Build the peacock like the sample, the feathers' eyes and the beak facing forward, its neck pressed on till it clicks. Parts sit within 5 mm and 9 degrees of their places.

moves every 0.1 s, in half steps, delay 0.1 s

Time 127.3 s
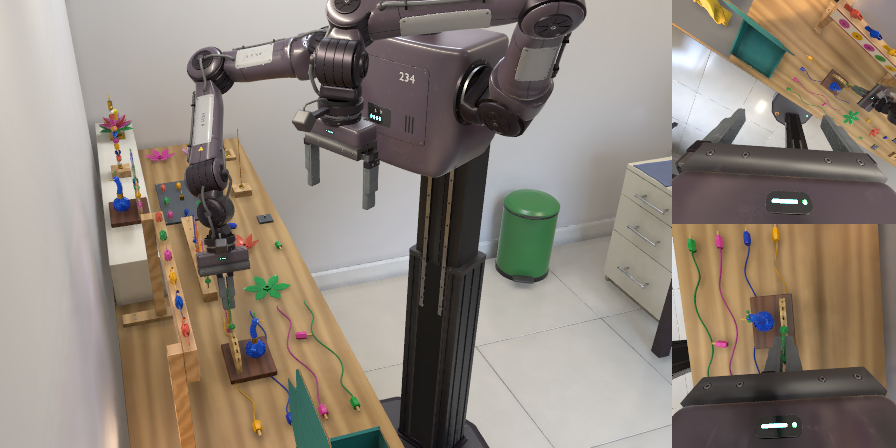C530 R442742569511593464404500470004e430634655 L502637504500600500427500569110e579561511

hold
hold
R502498499500500500522
hold
hold
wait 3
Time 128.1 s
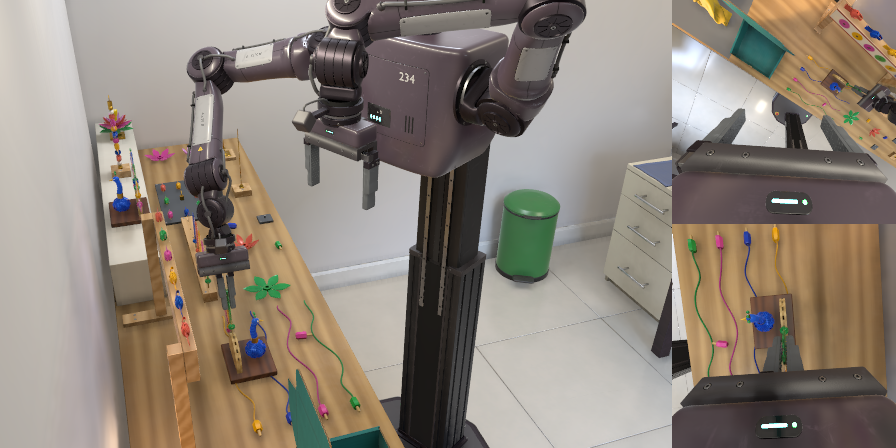C530 R442742569511593464404500470021e430634655 L502637504500600500427500569110e579561511

hold
hold
R503494503
R501484508
R499466513
R495444521
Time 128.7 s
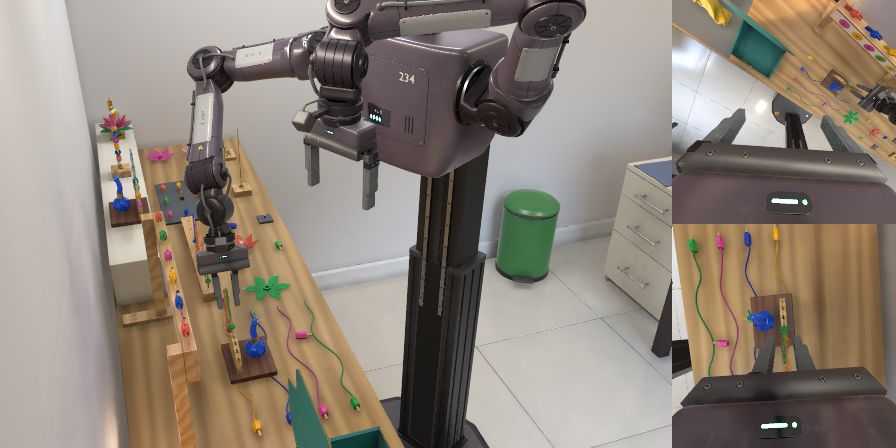C530 R441739570511593464405500470026e430632658 L502637504500600500427500569110e579561511

R493432533
R488438547
R480452565
R473470585
R469484598
